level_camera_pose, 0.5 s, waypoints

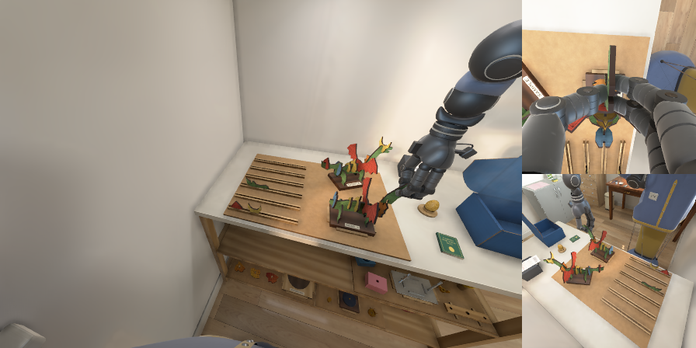R 441 380 380, -3 100 -5, -29 -6 -96, 0, tips 0 -11 176, 15 11 177, -15 11 177. Base. Camera 580, 0 64 77, 100 1 0
R610595345497600495471494404000t500500500i500500500m500500500 B500500500

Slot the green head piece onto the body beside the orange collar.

R610598345497600497471497404000t500526485i500478489m500479490
